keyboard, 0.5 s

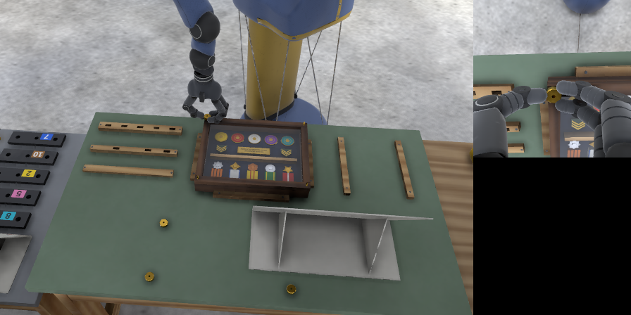R -95 1033 1014, 0 100 0, 99 0 -16, 13, tips 0 -19 158, 15 16 159, -15 16 159. Base. Camera 1094, 1 78 63, 100 -1 0

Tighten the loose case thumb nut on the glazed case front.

> d1 e51 x12
